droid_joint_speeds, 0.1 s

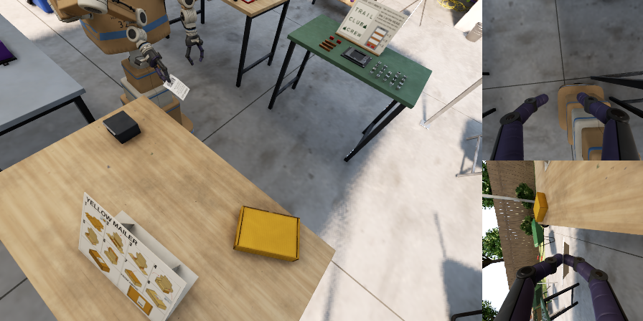R joints 122 -3 -119 121 -84 -39 40, 491 -108 224, 87 0 -50, -50 0 -87, 0, tips 0 -5 146, 0 6 146. L joints 120 23 -112 129 -69 2 -76, 349 182 136, 21 0 -98, 0 -100 0, 45, tips 0 31 146, 0 -31 147. Torso joints 473. Base. Camera 1280 -571 952, -28 47 -84, 71 69 15

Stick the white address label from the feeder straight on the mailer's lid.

[0.00, 0.00, 0.00, -0.02, 0.01, 0.00, -0.02, 1.00, 0.000, 0.000, 0.000, 0.000, 0.000, 0.000, 0.00, 0.01, 0.00, 0.00, 0.00, 0.00, -0.01, 0.64, 0.000, 0.000, 0.000, 0.000, 0.000, 0.000, 0.000, 0.005, 0.015, -0.04]
